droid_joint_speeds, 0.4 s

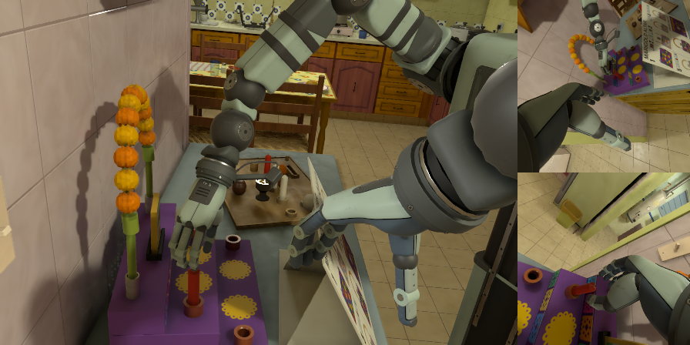R joints 122 -8 -11 92 -35 5 -32, 581 -110 200, 7 -1 -100, 71 70 4, 39, tips 13 15 104, 18 65 105, 3 68 105, -10 62 102. L joints 141 31 19 85 -1 -52 -79, 546 205 377, 0 -1 -100, -28 96 -1, 81, tips 13 10 103, 18 -89 104, 3 -89 105, -11 -90 102. Torso joints 822. Base. Camera 770 446 614, -41 -81 -41, -91 41 8

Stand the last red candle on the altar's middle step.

[0.30, 0.21, -0.24, 0.65, -0.12, 0.21, -0.24, 0.47, 0.000, 0.000, 0.000, 0.000, 0.002, 0.003, 0.000, -0.002, 0.001, 0.000, 0.006, 0.000, 0.00, 0.00, 0.00, 0.00, 0.00, 0.00, 0.00, 0.00, 0.000, 0.000, 0.000, 0.000, 0.000, 0.000, 0.000, 0.000, 0.000, 0.000, 0.000, 0.000, 0.000, 0.000, 0.000, 0.000]
